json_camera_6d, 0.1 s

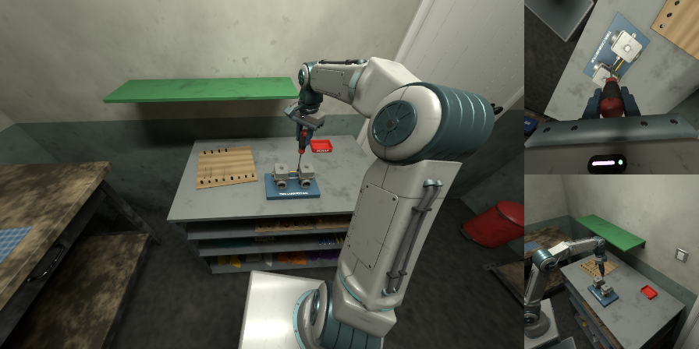R 156 -133 664, 4 67 74, -68 -52 51, 31. Camera 673, 0 -69 -72
{"arm": {"position": [0.156, -0.133, 0.664], "rotation": [-0.730, 0.528, -0.434, -0.682, -0.525, 0.509], "gripper": 0.031}}

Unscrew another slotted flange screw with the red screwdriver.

{"arm": {"position": [0.158, -0.131, 0.664], "rotation": [-0.308, 0.721, -0.621, -0.951, -0.221, 0.216], "gripper": 0.023}}
